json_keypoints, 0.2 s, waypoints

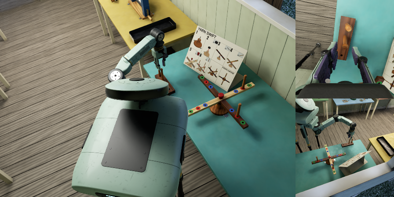R 753 63 172, 0 0 -100, 73 -69 0, 36. Base. Camera -476 -281 1317, 61 24 -75, 22 -97 -14
{"arm": {"points": [753.1, 63.1, 292.3, 733.0, 82.4, 172.2, 773.6, 43.9, 172.3]}, "base": [0.0, 0.0, 0.000]}

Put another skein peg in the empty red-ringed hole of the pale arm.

{"arm": {"points": [753.1, 62.4, 285.4, 733.2, 81.7, 165.3, 773.8, 43.2, 165.5]}, "base": [0.1, 0.1, 0.000]}
